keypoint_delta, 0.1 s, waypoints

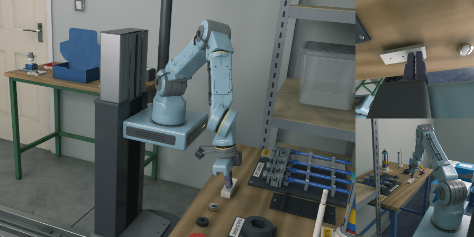R 193 533 1032, 20 98 -7, -36 0 -93, 3. Base. Camera 566, 2 31 95, 100 -7 0

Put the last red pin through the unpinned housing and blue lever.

R500484501499499495502499503 B499500500
